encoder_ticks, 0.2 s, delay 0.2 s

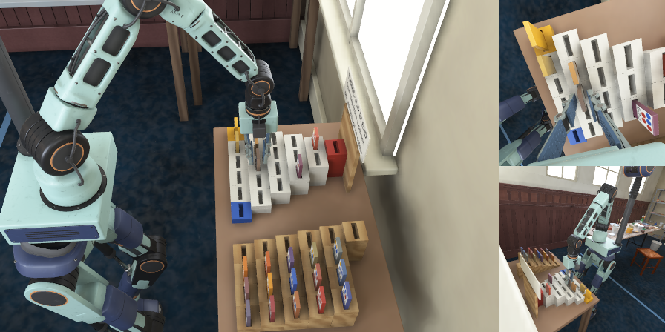R joints -38 39 -19 108 20 35 -84, 471 178 78, 1 -1 -100, 100 0 1, 26. Torso joints 389. Base. Camera 383 -730 1153, 4 63 -78, 100 -7 0
1619,2494,1828,3278,2277,2449,1093,26,389,0,0,2048

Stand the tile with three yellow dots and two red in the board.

1610,2458,1815,3278,2258,2484,1106,26,389,0,0,2048
